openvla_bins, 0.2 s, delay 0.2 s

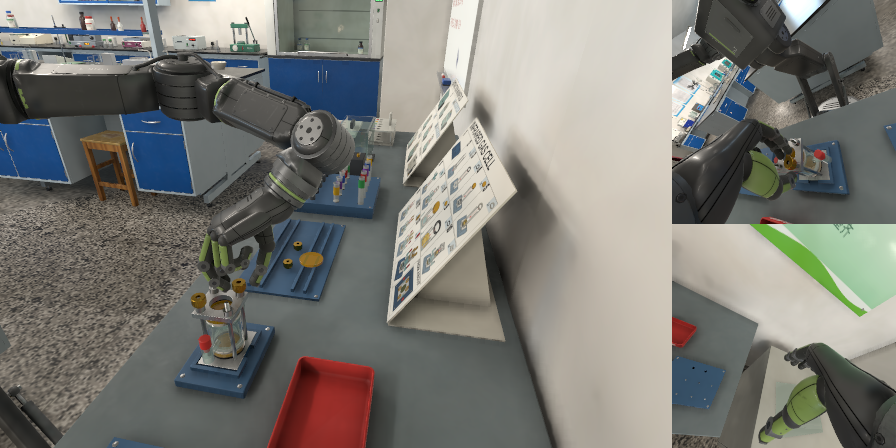R -297 16 56, -2 88 48, 90 22 -38, 96, tips 15 -12 123, 21 106 124, 4 106 125, -13 107 122, -28 104 102. L -135 77 545, -8 94 34, 96 -2 27, 25, tips 15 -27 124, 24 -67 125, 6 -67 125, -10 -40 66, -21 -39 59. Base. Camera 467, 1 -88 -48

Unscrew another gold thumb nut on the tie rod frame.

128 128 128 128 128 128 255 128 128 128 128 128 128 128 128 128 128 128 128 128 128 128 128 129 128 127 172 152 45 127 124 128 128 132 128 128 133 128 128 128 128 128 128 128 128 128 128
